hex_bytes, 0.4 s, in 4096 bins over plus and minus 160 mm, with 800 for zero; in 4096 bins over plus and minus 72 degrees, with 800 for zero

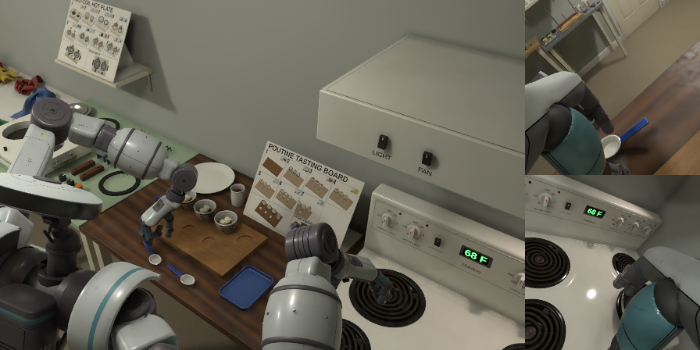R 199 921 784, 0 100 -1, 97 0 25, 119, tips 21 -14 152, 30 130 154, 6 130 155. L -368 1172 1276, -1 100 2, 81 -1 59, 30, tips 21 -23 153, 22 -93 155, 9 -54 93. Camera 1248, 0 58 81, 100 1 0

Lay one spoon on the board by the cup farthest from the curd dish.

7FF8008008008008000008008008008008008008008008006B568586D7FF7E1838BF6800800800800800800800800800
